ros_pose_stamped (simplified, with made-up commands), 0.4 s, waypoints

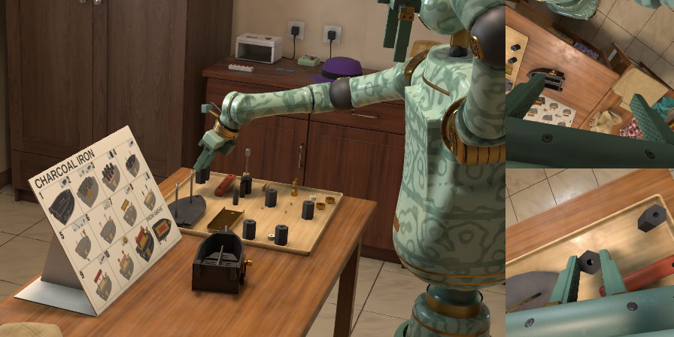R 611 -459 866, 45 -21 -87, -46 -89 -2, 26. L 243 227 1352, 4 0 -100, -1 100 0, 110. Base. Camera 499 1715 1635, -1 -94 -33, -100 -1 6
right_pose: {position: {x: 0.6106, y: -0.4594, z: 0.8658}, orientation: {x: 0.938, y: -0.233, z: 0.252, w: 0.050}}
right_gripper: {position: 0.0265}
left_pose: {position: {x: 0.2430, y: 0.2273, z: 1.3517}, orientation: {x: -0.003, y: 1.000, z: -0.002, w: 0.022}}
left_gripper: {position: 0.1100}
base: {forward: 0.0000, left: 0.0000, turn_left: 0.000}

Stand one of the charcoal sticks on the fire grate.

right_pose: {position: {x: 0.6055, y: -0.4169, z: 0.9581}, orientation: {x: 0.941, y: -0.222, z: 0.253, w: 0.036}}
right_gripper: {position: 0.0227}
left_pose: {position: {x: 0.2427, y: 0.2277, z: 1.3518}, orientation: {x: -0.003, y: 1.000, z: -0.003, w: 0.023}}
base: {forward: 0.0001, left: 0.0000, turn_left: 0.000}
